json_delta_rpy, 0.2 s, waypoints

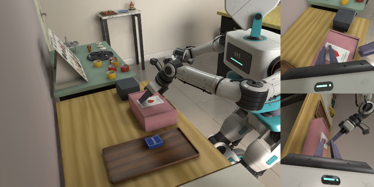R 505 -49 127, 60 74 -29, 37 6 93, 25. L 619 4 101, 43 -50 -75, -76 -65 0, 14. Base. Camera 777 951 673, -13 -86 -49, -98 20 -8

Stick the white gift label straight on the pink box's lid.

{"right": {"position": {"x": 4.6, "y": -42.2, "z": 19.0}, "rotation": {"roll": 0.0, "pitch": 0.0, "yaw": 0.2}, "grip": 0.35}, "left": {"position": {"x": -31.9, "y": -4.4, "z": 3.0}, "rotation": {"roll": 0.1, "pitch": -0.1, "yaw": -0.1}}, "base": {"forward": 0.0, "left": 0.1, "turn_left": 0.0}}
